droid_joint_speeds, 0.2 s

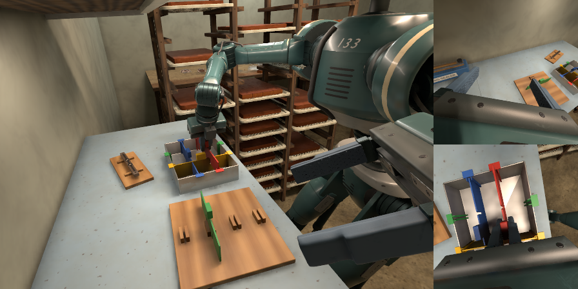R joints 89 27 -101 104 -104 98 153, 436 -140 890, 9 -35 -93, -97 -26 0, 12. L joints -8 42 63 136 -97 90 -14, 349 417 1111, 87 -22 -44, -31 -94 -14, 110. Torso joints 381. Base. Camera 439 584 1261, -5 -89 -45, -99 8 -6

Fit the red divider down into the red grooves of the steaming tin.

[-0.09, -0.02, -0.05, -0.04, -0.09, -0.07, 0.01, 1.00, 0.00, 0.00, 0.00, 0.00, 0.00, 0.00, 0.00, 0.00, 0.000, 0.000, 0.000, 0.00]
